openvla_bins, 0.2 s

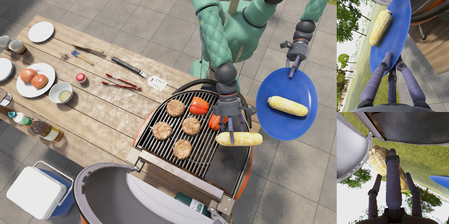R 253 91 809, 19 94 28, 32 -33 89, 72. L 563 -167 954, -33 94 -6, -73 -22 65, 12. Camera 1175, -7 -37 -92

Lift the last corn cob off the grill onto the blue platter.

147 110 122 107 130 116 129 128 128 128 128 128 128 0
